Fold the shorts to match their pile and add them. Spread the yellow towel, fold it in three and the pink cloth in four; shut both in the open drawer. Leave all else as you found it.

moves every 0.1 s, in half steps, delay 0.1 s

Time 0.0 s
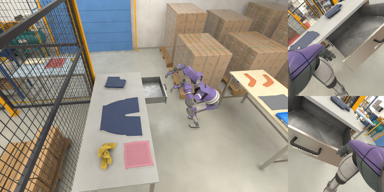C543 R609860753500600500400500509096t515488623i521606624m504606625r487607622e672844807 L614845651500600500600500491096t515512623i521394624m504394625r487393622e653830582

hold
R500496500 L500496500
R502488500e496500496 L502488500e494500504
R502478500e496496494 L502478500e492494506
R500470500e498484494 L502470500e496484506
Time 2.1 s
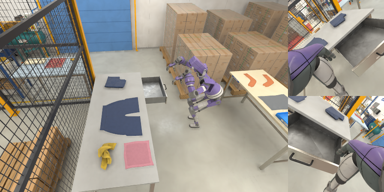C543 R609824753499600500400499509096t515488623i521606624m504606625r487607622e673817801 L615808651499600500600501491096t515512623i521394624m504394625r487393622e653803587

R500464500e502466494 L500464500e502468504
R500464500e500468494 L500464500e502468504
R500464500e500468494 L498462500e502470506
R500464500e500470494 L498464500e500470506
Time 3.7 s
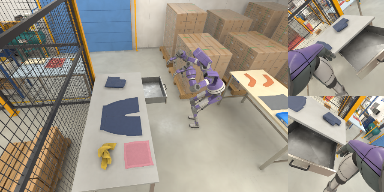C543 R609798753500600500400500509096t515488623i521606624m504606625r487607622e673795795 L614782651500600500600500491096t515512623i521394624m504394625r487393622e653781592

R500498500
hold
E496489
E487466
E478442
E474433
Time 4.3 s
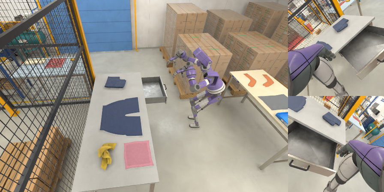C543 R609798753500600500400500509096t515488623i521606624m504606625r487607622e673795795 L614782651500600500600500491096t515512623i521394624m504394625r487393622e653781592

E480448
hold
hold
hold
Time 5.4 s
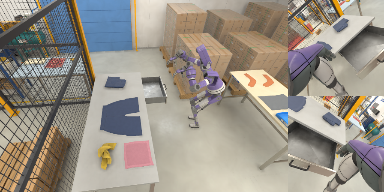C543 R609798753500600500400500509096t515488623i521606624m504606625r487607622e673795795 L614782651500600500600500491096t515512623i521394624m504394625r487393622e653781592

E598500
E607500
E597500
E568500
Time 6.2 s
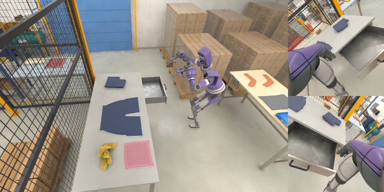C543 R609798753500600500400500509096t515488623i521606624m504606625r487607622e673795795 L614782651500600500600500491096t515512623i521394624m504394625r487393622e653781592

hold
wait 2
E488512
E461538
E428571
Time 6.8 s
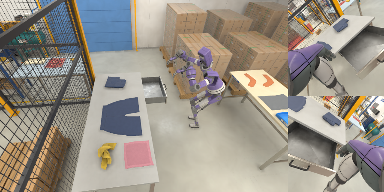C543 R609798753500600500400500509096t515488623i521606624m504606625r487607622e673795795 L614782651500600500600500491096t515512623i521394624m504394625r487393622e653781592

E402598
E393607
E403597
E432568
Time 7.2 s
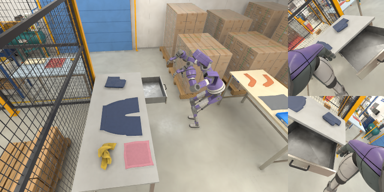C543 R609798753500600500400500509096t515488623i521606624m504606625r487607622e673795795 L614782651500600500600500491096t515512623i521394624m504394625r487393622e653781592

hold
hold
hold
hold
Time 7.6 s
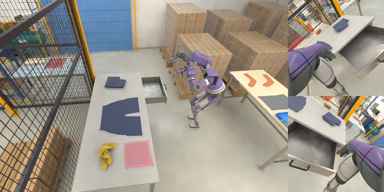C543 R609798753500600500400500509096t515488623i521606624m504606625r487607622e673795795 L614782651500600500600500491096t515512623i521394624m504394625r487393622e653781592

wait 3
E489497
E463489
E430479
E398470
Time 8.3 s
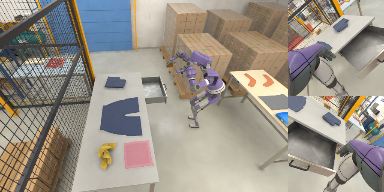C543 R609798753500600500400500509096t515488623i521606624m504606625r487607622e673795795 L614782651500600500600500491096t515512623i521394624m504394625r487393622e653781592

E378464
E372462
E383466
E409473
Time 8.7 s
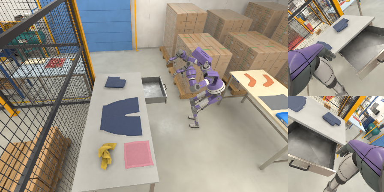C543 R609798753500600500400500509096t515488623i521606624m504606625r487607622e673795795 L614782651500600500600500491096t515512623i521394624m504394625r487393622e653781592

E444484
hold
hold
hold
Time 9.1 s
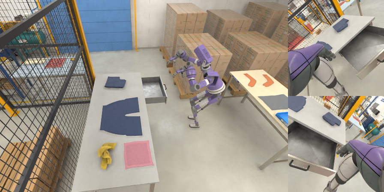C543 R609798753500600500400500509096t515488623i521606624m504606625r487607622e673795795 L615782651500600500600500491096t515512623i521394624m504394625r487393622e653781592

hold
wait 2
E502499
E516498
E541496
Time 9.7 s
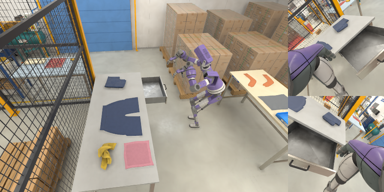C543 R609798753500600500400500509096t515488623i521606624m504606625r487607622e673795795 L614782651500600500600500491096t515512623i521394624m504394625r487393622e653781592

E574494
E605492
E629490
E644488
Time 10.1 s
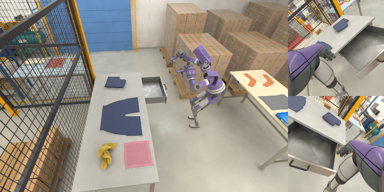C543 R609798753500600500400500509096t515488623i521606624m504606625r487607622e673795795 L614782651500600500600500491096t515512623i521394624m504394625r487393622e653781592

E648488
E640488
E619490
E589492
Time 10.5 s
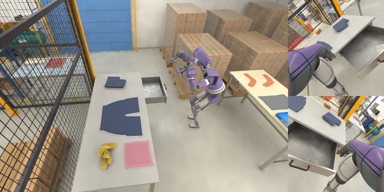C543 R609798753500600500400500509096t515488623i521606624m504606625r487607622e673795795 L614782651500600500600500491096t515512623i521394624m504394625r487393622e653781592

E555495
hold
hold
hold
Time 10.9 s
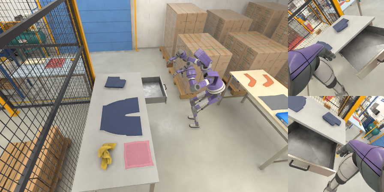C543 R609798753500600500400500509096t515488623i521606624m504606625r487607622e673795795 L614782651500600500600500491096t515512623i521394624m504394625r487393622e653781592

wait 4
B501501500
B502503499
R498500499 B503506498
B505509498
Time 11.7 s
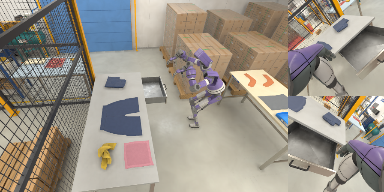C543 R609798753500600500400500509096t515488623i521606624m504606625r487607622e673795795 L614782651500600500600500491096t515512623i521394624m504394625r487393622e652781591

B507512497
B508514496
B509516496
B511518496
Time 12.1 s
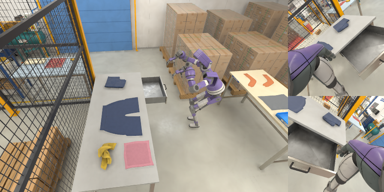C543 R606798749500600500401500510096t515488623i521606624m504606625r487607622e670795791 L611782647500600500600500490096t515512623i521394624m504394625r487393622e648781588

B512521495
B514523494
B515525493
B516527493
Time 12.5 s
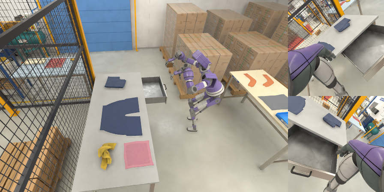C543 R601798743500600500401500512096t515488623i521606624m504606625r487607622e666795784 L604782641500600500599500489096t515512623i521394624m504394625r487393622e641781581

B517529492
B518531492
B519533492
B520534491
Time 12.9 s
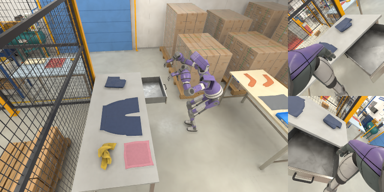C543 R594798734500600500401500514096t515488623i521606624m504606625r487607622e660795774 L595782632500600500599500486096t515512623i521394624m504394625r487393622e630781571

B521535491
B521536491
B522537491
B523538490
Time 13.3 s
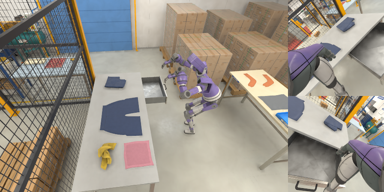C543 R584798724500600500401500517096t515488623i521606624m504606625r487607622e652795761 L583782622500600500599500484096t515512623i521394624m504394625r487393622e617781560

B523538490
B523539490
B523539490
B523539490
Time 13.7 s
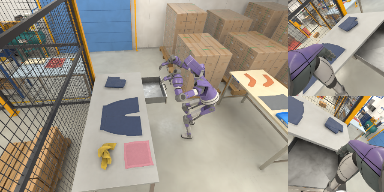C543 R574798713500600500402500520096t515488623i521606624m504606625r487607622e642795748 L569782611500600500598500481096t515512623i521394624m504394625r487393622e601781548

B524540489
B523539489
B523540490
B523540490
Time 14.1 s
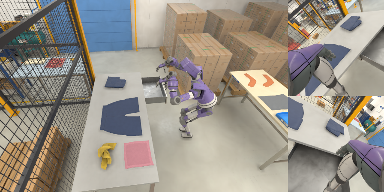C543 R563798702500600500403500523096t515488623i521606624m504606625r487607622e633795735 L555782600500600500597500477096t515512623i521394624m504394625r487393622e585781536

B523539490
B522537490
B521535491
B520534491
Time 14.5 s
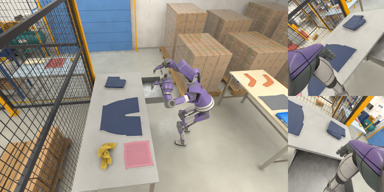C543 R552798691500600500403500526096t515488623i521606624m504606625r487607622e623795722 L541782589500600500597500475096t515512623i521394624m504394625r487393622e569781525

L500500500 B520534491
B519532492
B518530493
B517529492
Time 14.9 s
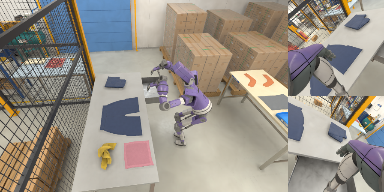C543 R542798682500600500404500528096t515488623i521606624m504606625r487607622e614795712 L528782581500600500596500472096t515512623i521394624m504394625r487393622e555781516

B516527493
B515526493
B514524494
B512521495
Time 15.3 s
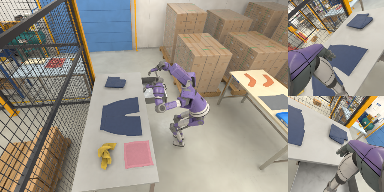C543 R534798675500600500405500530096t515488623i521606624m504606625r487607622e606795703 L518782574500600500595500470096t515512623i521394624m504394625r487393622e543781508

B511518495
B509516496
B508514496
B507511497
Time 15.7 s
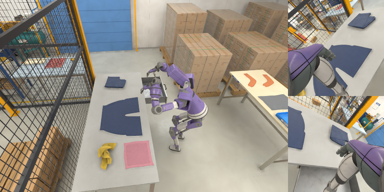C543 R528798670500600500405500532096t515488623i521606624m504606625r487607622e600795697 L510782570500600500595500468096t515512623i521394624m504394625r487393622e534781503

B505509498
B503506499
B502504499
hold
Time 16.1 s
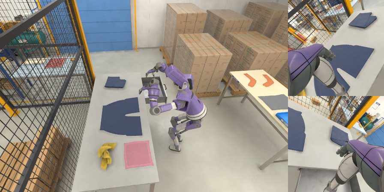C543 R525798668500600500405500532096t515488623i521606624m504606625r487607622e598795694 L507782567500600500595500468096t515512623i521394624m504394625r487393622e530781501

hold
hold
hold
hold
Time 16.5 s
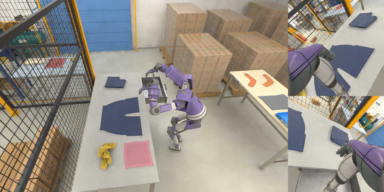C543 R525798668500600500405500532096t515488623i521606624m504606625r487607622e598795694 L507782567500600500595500468096t515512623i521394624m504394625r487393622e530781501

hold
B503502500
B511506500
B521511500
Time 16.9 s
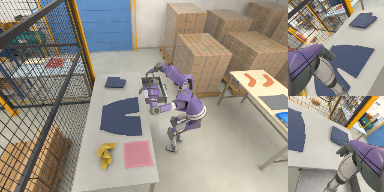C543 R525798668500600500405500532096t515488623i521606624m504606625r487607622e597795694 L506782567500600500595500468096t515512623i521394624m504394625r487393622e530781501

B531515500
B540520501
B548524501
B552526501
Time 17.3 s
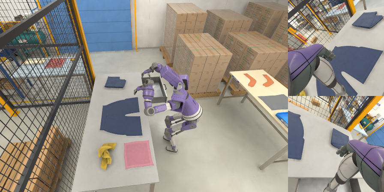C543 R508798665500600500405500532096t515488623i521606624m504606625r487607622e583795692 L490782565500600500595500468096t515512623i521394624m504394625r487393622e516781499

B557529500
B558530500
B559530501
B556528501
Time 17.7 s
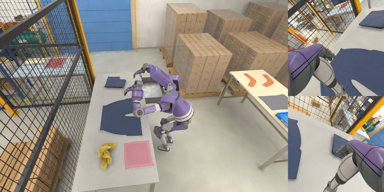C543 R480798661500600500405500532096t515488623i521606624m504606625r487607622e556795688 L462782561500600500595500468096t515512623i521394624m504394625r487393622e489781495

B553527500
B547524500
B541521501
B533516501
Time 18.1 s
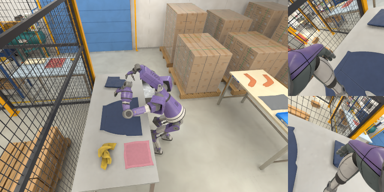C543 R454798657500600500405500532096t515488623i521606624m504606625r487607622e530795684 L436782557500600500595500468096t515512623i521394624m504394625r487393622e463781491

B525512500
B515507500
hold
hold
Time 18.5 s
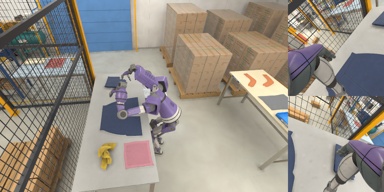C543 R444798656500600500405500532096t515488623i521606624m504606625r487607622e517795682 L426783555501600500595499468096t515512623i521394624m504394625r487393622e450781489

hold
hold
hold
hold
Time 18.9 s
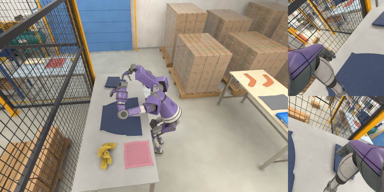C543 R445798656500600500405500532096t515488623i521606624m504606625r487607622e517795683 L427782555500600500595500468096t515512623i521394624m504394625r487393622e451781489

hold
hold
hold
E497503
E484514
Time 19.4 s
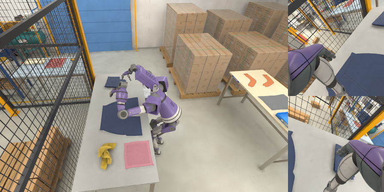C543 R445798656500600500405500532096t515488623i521606624m504606625r487607622e517795683 L427782555500600500595500468096t515512623i521394624m504394625r487393622e451781489

E467527
E461532
E471524
hold
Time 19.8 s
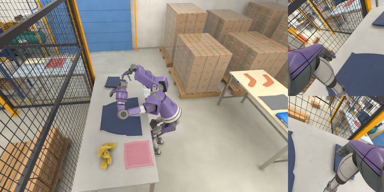C543 R445798656500600500405500532096t515488623i521606624m504606625r487607622e517795683 L427782555500600500595500468096t515512623i521394624m504394625r487393622e451781489

hold
hold
hold
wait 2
R502502498500496500500m500499500 L496502502500502500500r500501500
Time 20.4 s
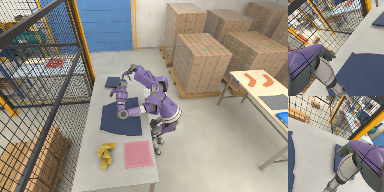C543 R445798656500600500405500532096t515488623i521606624m504606625r487607622e517795683 L427782555500600500595500468096t515512623i521394624m504394625r487393622e451781489

R506502497500490500500m500499500r500498500e515494508 L493504507500504500500r500502500e502494496
R509504495500482500500t500505501i500497501m500499500 L487506512500506500500t500495501i500503501m500502500e503492494
R513506492500476500500t500502501i500498501m500498500 L484508514500508500500t500498501i500502501r500502500e502494498
R515508492500472500500t500506501i500495501m500496500r500498500 L478512517500510500500t500493502i500505501m500504500r500502500e502492498
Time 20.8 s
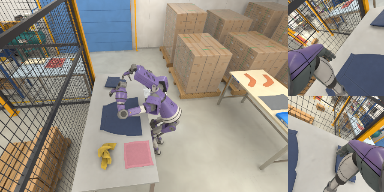C543 R446799655500600500402500522096t515491624i521604625m504605625r488605622e519795684 L425783557500600500594500465096t515509624i521396625m504395625r488395622e451780488

R515508490500470500500t500501500i500497500m500497500r500498500 L476514519500512500500t500499500i500503500r500503500e502492498
R517510490500468500500t500504501i500501500m500499500r500497500 L476514519500512500500t500496501i500499500m500501500e500498500
R517510490500466500500t500508502i500501500m500499501r500497500 L476512521502512502500t500491502i500499500m500501501r500503500
R519510490498466500500t500501500i500501499m500497500r500497500 L476516521500512500500t500499500i500499499m500503500
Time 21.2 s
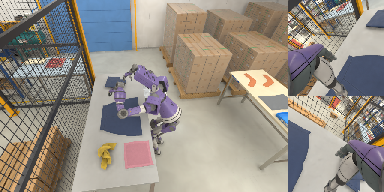C543 R450801653500600501400500499091t515494625i521599626m504602625r488602622e524796685 L420786561500600500590499457091t515506625i521401626m504398625r488398622e451779488

R517510490498468500500t500505501i500501500m500498500r500496500 L476516521500512500500t500495501i500499500m500503500r500504500
R517512490500468500500t500497499i500503499r500498500 L474516521500512500500t500504498i500497499m500501499r500502500
R517512490500468500500t500501499i500497499m500496500r500497500 L474516519500512500500t500500499i500503499m500504500r500503500
R517512490500466498500i500496500 L474518519500512502500i500504500
